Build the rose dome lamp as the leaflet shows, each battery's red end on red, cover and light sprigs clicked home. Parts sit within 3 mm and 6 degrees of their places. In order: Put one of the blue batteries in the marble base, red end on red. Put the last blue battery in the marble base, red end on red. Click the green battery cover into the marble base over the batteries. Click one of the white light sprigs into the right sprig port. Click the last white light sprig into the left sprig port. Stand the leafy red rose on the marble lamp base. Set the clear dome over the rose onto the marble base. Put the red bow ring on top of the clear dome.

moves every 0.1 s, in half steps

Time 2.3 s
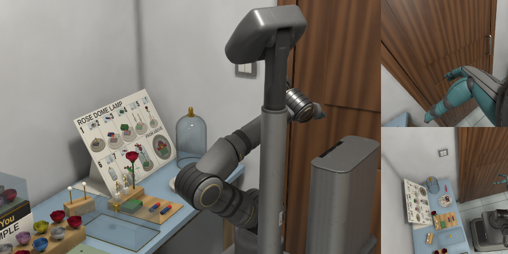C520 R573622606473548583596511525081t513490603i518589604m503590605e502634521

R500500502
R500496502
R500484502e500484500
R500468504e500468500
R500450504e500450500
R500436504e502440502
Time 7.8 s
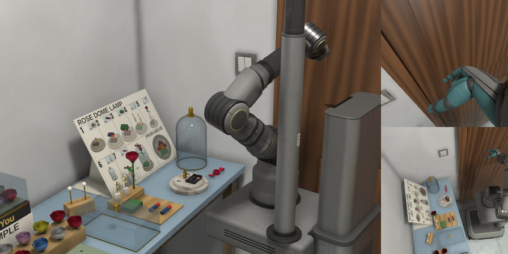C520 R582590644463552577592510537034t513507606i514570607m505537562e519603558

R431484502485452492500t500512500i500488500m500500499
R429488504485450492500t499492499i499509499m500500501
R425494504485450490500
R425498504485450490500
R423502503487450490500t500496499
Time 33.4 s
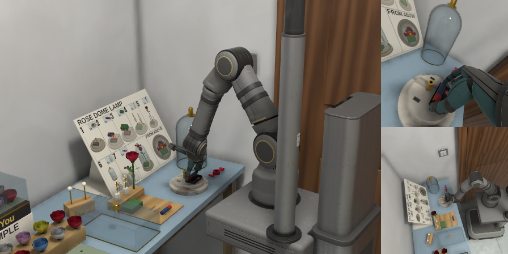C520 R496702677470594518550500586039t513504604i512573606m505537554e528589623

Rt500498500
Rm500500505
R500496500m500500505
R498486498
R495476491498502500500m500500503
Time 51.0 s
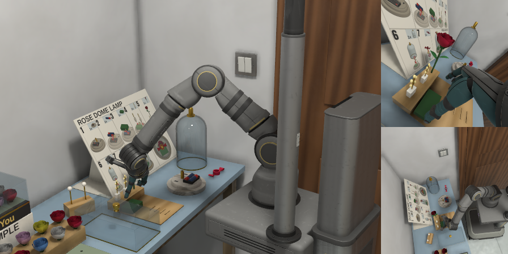C520 R449697638471594516548500588061t512489603i513589604m505537562e510598612

R474534483
R489520495
hold
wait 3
Ri501500500
Ri502501500m499501510
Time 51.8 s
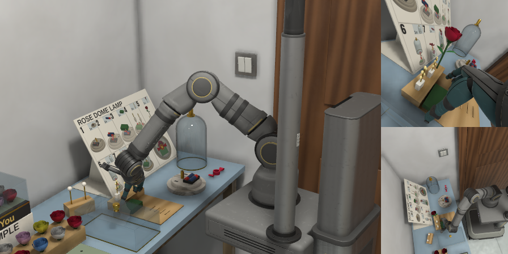C520 R447701637470594516547500588061t512489603i513589604m505537562e506603612

Ri505501500m499510527
Ri506500500m499533539
Rm501550532
Ri503500500m501540517
Rm501526503
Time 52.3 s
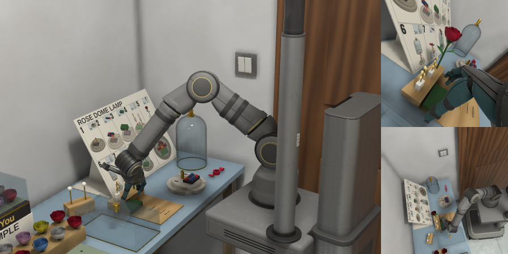C520 R447701637470594516547500588081t512489603i519589604m505579606e506602612

hold
hold
R502508500t500505501i500492501m500496499
R502518500502498500500
R502528502t500506501i500494501m500495500
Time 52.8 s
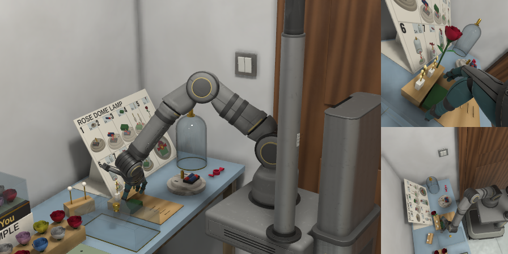C520 R447702637470594516547500588079t513493604i520583605m505585605e506603612

R502532502t500506501i500497501
R502536502t500514502i500494501m500494501
R502538500t500501500i500501500m500498500
R502530500i500502500
hold
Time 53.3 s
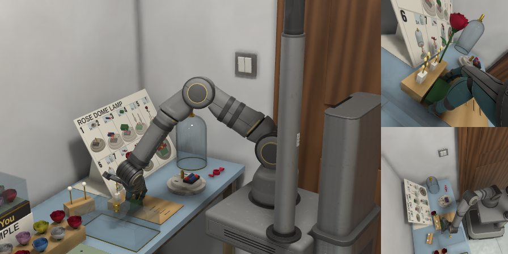C520 R447708637470594516547499589069t513500605i520581606m505581605e503607612

hold
hold
hold
Rt500504500i500497500m500495500
hold
Rt500504500i500497500m500495500
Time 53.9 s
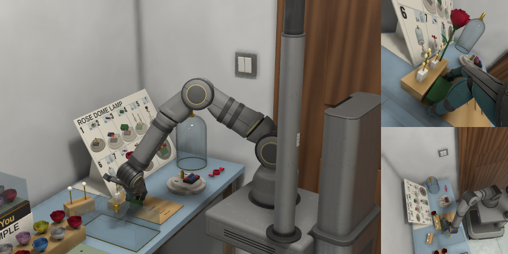C520 R447709637470594516547500588066t513500605i520579606m505578605e502608612

Rt500504500i500497500m500495500
Rt500504500i500497500m500495500
Rt500504500i500497500m500495500
Rt500499500i500497500m501500500
Ri500497500
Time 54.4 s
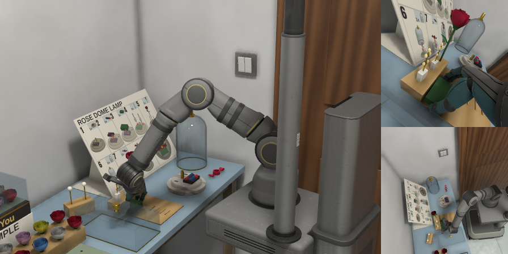C520 R447709637470594516547500588059t513503605i520575606m505574605e502608612

Ri500497500
Ri500497500
Ri500502500m499500500
Rt500513500i500496500m499494499
Rt501526498i499489499m499487498
Rt502535494i499483499m500483497
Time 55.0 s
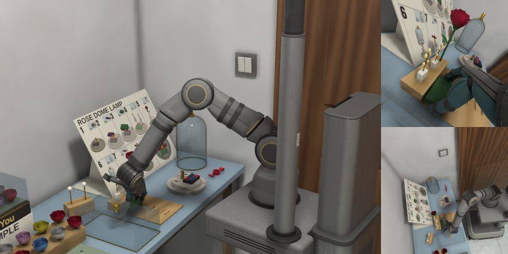C520 R447709637470594516547500588056t513505605i520573606m505573605e503608612

Rm500483497
Rt502535493i499482498m500482496
hold
Rm499481496
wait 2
R502482504500498502500
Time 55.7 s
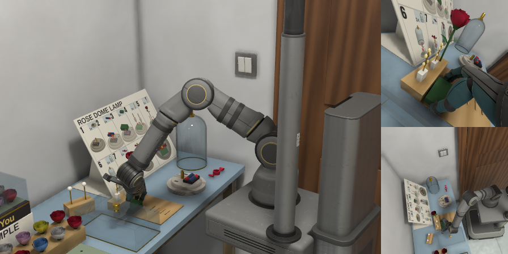C520 R447709637470594516547500588055t512505605i520572606m505572605e503608612

R507460507
R524434519
R543416533
R567416552500502498500
R585424568
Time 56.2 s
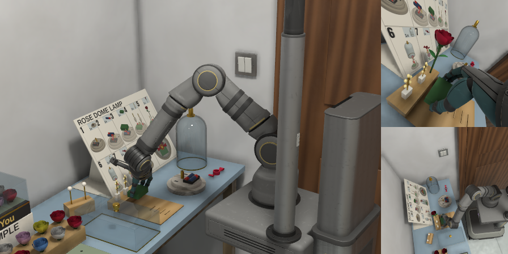C520 R453696642469594516546500589055t512505605i520572606m505572605e510598613

R598440580499502494500
R605454586501502492500
R609468589501504488500
R611478589503504488500
R615488590505504493500
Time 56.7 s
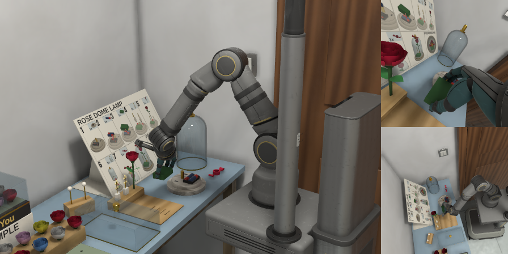C520 R474689659474595517547497588055t512505605i520572606m505572605e525587614

R615498590504504498500
R611512585501504506500
R602524578497504510500
R578536559497504510500
R552540540497502508500
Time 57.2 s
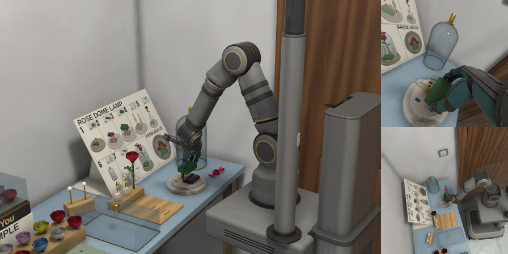C520 R493692674471594518550499587055t512505605i520572606m505572605e532584617

R526532521
R511518509
hold
hold
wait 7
R500510500498500500500
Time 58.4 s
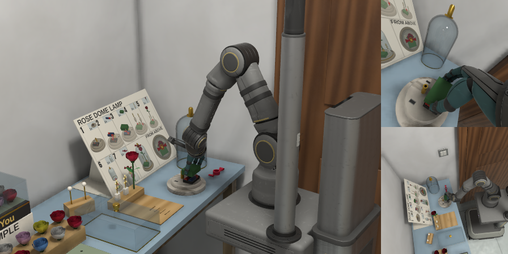C520 R495695675470594518550499587055t512505605i520572606m505572605e531586619

R500520500
R500526502t503535493i498482498
R500526502
R500522502
R500518500
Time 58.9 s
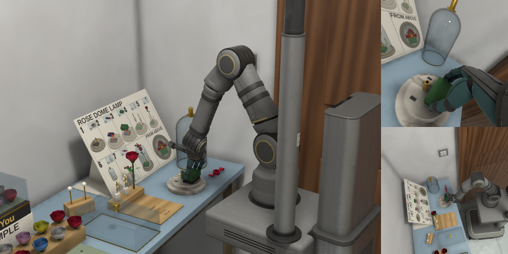C520 R495700675470594517550500587055t513505605i519572606m505572605e529588621

R500512500
hold
hold
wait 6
R500506500t504548484i499475495m500475493
R500512500t504551481i499473494m500473492
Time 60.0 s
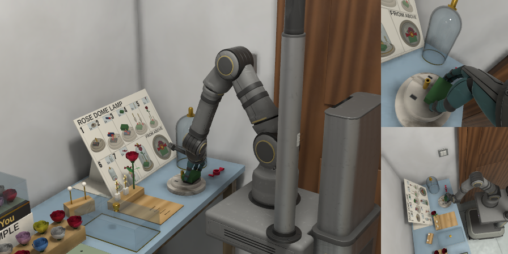C520 R495701675470594517550500587054t513506605i519572606m505572605e528589622

R500516500t505552480i498471494m500472492
R500518500t505552479
R500518500
R500520500m498472491
R500520500
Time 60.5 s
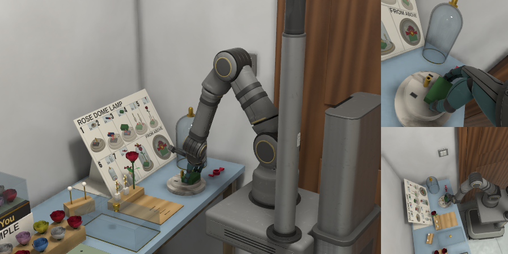C520 R495703675470594518550500587054t514506604i520572605m507572605e527590623

hold
hold
hold
R500510500
R502504500
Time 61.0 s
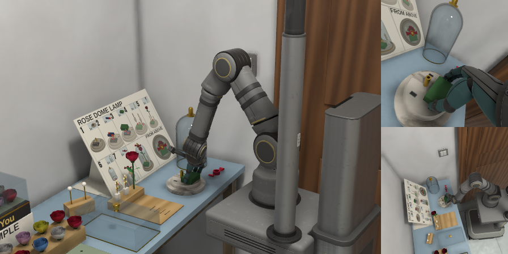C520 R495703675470594518550499587054t516506604i520572605m506571604e526590624

R502498500
R502492500
hold
hold
R502494500
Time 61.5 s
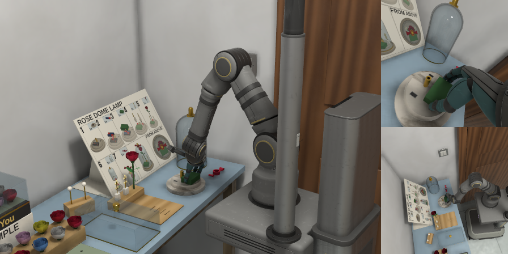C520 R495703675470594517550500587054t514505604i519572605m505571605e527590623

hold
hold
R502496500t505551482i499475495m500475493
R500498500t502524497i500488499m500488498
Rt501500500i500501500m500499500
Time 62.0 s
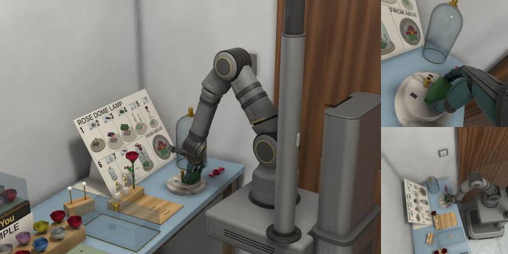C520 R495703675470594517550500587054t513505604i520572605m505572605e527590623

Rt500499500m500501500
Rt501499500i499502500m500501500
Rt501499500i500502500m500502500
Rt501497499i500504500m500503500
Rt500491499i500509500m500510500
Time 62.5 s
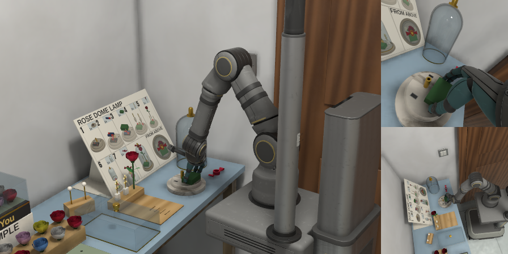C520 R495703675470594517550500587061t513502604i519576605m505575605e527590623

Ri501511500m500511500
Rt499496500i501506500m500507500
R500492500t500510501i501493500m500492500
R500474500t500516501i500488500m500488500
R498448498500496498500i500490500m500488500
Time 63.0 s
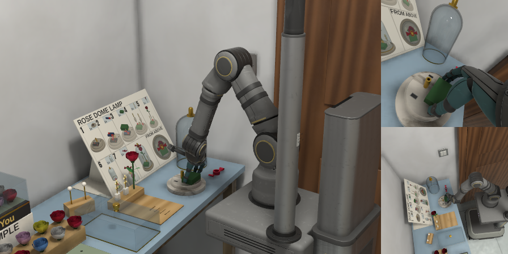C520 R495702675470594517550500587062t513503605i520577606m505577605e528589622

R491416495503490492500t500512500i500490500m500488500
R479390490506482487500t500497500i500489500m500501500
R460376479510474479500i500490500m500504500
R441378467514468480500t500504500i500498500m500497500
R424388457514464483500t502529494i499493498m500483497
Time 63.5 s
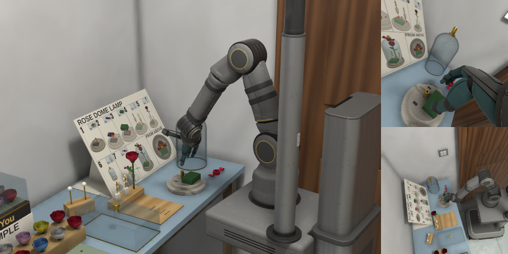C520 R490682673476595518539492592050t513506605i520564606m505573605e537581612

R413402452509458489500t500502500i500495500m500497500
R405420449503454494500t500499500i500496500m500497500
R405438449496452500500t499496501m500498501
R409454451490450501500t501521495i499492498m500489498
R414466456488450501500t500501500i501500500m500499500
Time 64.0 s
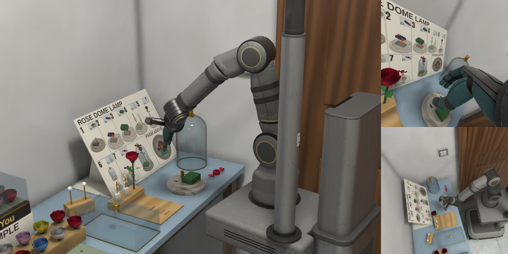C520 R473667662475596513510489599027t513520604i520558605m505560605e542578605

R418474458486450498500t500501500i500499500m500499500
R422482463486450498500t499492502i501504501
R426488463486450496500
R429494466488450497500
R431498466491450495500
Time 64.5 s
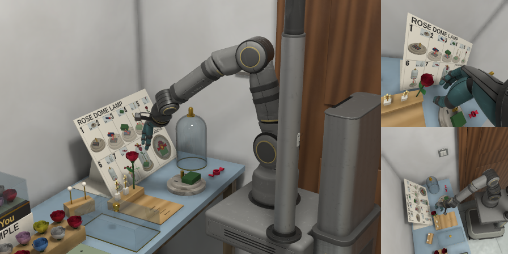C520 R457663654476597496476498597028t513519605i520559605m505560605e540579606

R433502468493450495500
R435506468493450495500
R437510469494450495500
R439514471496450496500
R443520471496448496500
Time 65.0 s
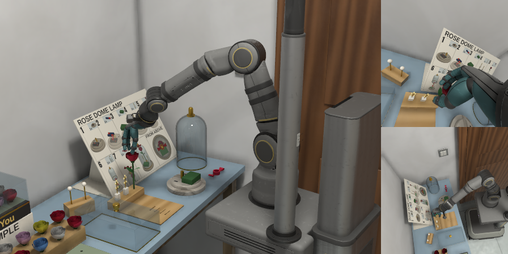C520 R445665647483597485446504584028t513519605i520559605m505560605e535582612

R447526474496448496500
R450532476498448496500
R456540479498448496500
R466552484500452498500
R475568489500460498500e476550566
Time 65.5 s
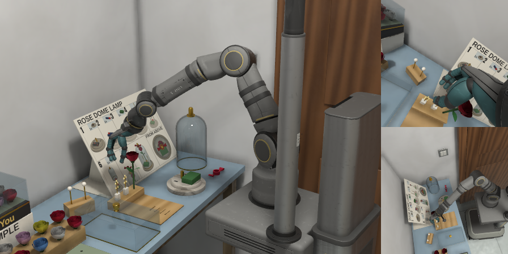C520 R436671642493598479421507561028t513519605i520559605m505560605e530588624

R485578492500472500500
R492578497500484500500
R498564498
R500540500
hold
